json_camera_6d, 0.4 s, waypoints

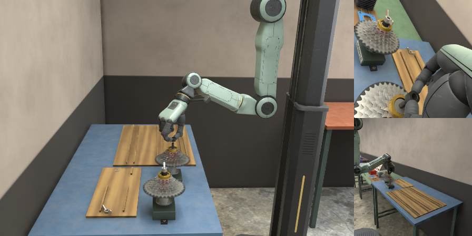R -20 93 1360, -5 96 26, -67 16 -72, 6, tips 22 38 128, 24 71 131, 8 55 76, -13 52 67. Base. Camera 678, 2 -95 -30
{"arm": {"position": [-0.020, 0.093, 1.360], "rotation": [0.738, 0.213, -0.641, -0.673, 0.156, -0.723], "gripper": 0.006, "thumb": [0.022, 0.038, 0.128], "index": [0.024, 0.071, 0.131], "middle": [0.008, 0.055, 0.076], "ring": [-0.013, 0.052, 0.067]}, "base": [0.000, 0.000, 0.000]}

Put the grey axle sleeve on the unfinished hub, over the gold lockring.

{"arm": {"position": [-0.021, 0.098, 1.362], "rotation": [0.738, 0.214, -0.641, -0.673, 0.157, -0.723], "gripper": 0.000, "thumb": [0.023, 0.044, 0.126], "index": [0.025, 0.066, 0.128], "middle": [0.008, 0.055, 0.076], "ring": [-0.013, 0.051, 0.068]}, "base": [-0.001, 0.000, 0.000]}
